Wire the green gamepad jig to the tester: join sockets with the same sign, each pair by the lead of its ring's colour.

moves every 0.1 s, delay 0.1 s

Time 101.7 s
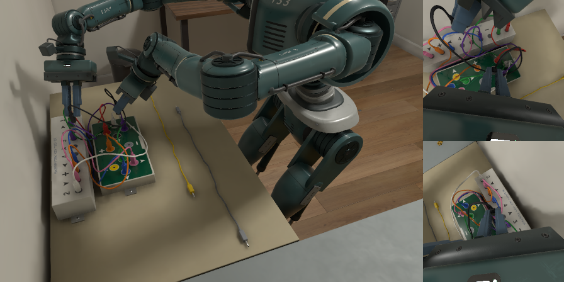C541 R414622412501578438400499497010e452582510 L436629432438578510523505597010e506573361

R498534495494501500500 L495534503504496506500e500526503
R500527499496501500500 L499526501503498504500
R501515500 L501514500
hold
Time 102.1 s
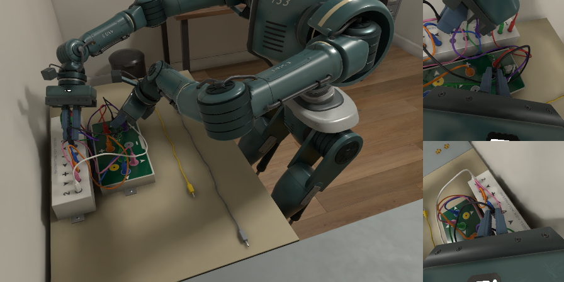C541 R413637408501571429400500499010e454593509 L433643434430570512517500599010e506586362

hold
hold
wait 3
L499500499
hold
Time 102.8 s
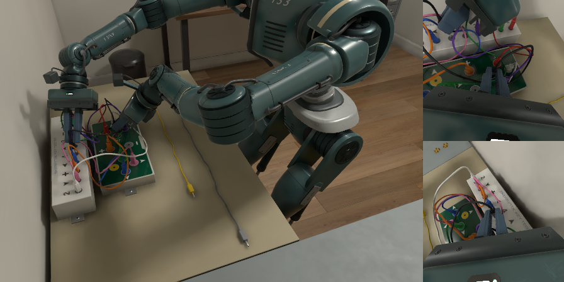C541 R413637408501571430400500499010e454593509 L433644433430570512517500599010e506586362

hold
hold
R503501500
R506501501
R506503501
